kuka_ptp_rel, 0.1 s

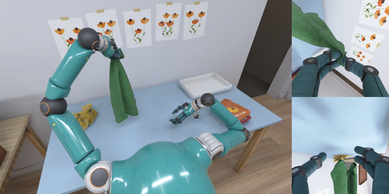R joints 33 67 38 143 105 -86 -89, 373 -217 155, 38 63 -67, -86 52 0, 59, tips 0 -39 146, 12 38 146, -12 38 147. L joints 159 59 -53 82 -91 92 54, 510 47 575, 74 -43 -51, 57 0 82, 0, tips 0 6 143, 12 -6 144, -12 -6 145. Torso joints 324. Base. Camera -246 116 843, 77 -20 -60, -30 -95 -6

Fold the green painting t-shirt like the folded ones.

R: PTP_REL {A1 -0.61, A2 -0.94, A3 0.65, A4 0.68, A5 -0.47, A6 0.25, A7 -0.14}
R: GRIP(59.7)
L: PTP_REL {A1 0.69, A2 -0.68, A3 0.17, A4 -1.34, A5 -0.30, A6 -0.29, A7 -0.83}
